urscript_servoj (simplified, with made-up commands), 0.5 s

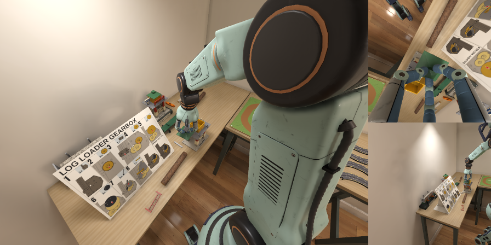R joints 4 8 117 3 46 -34, 401 -25 213, 3 2 -100, 88 47 4, 13, tips 0 -11 146, 15 7 147, -14 7 147. Torso joints 289. Base. Camera 41 174 719, 59 -31 -74, -46 -89 0
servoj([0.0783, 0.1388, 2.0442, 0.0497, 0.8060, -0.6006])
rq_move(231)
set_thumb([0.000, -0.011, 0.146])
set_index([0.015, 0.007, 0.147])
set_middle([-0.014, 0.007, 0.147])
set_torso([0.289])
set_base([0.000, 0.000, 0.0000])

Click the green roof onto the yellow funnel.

servoj([0.2745, 0.2777, 1.8340, 0.0774, 0.8743, -0.7386])
rq_move(255)
set_thumb([0.000, -0.005, 0.143])
set_index([0.001, 0.002, 0.141])
set_middle([0.001, 0.002, 0.140])
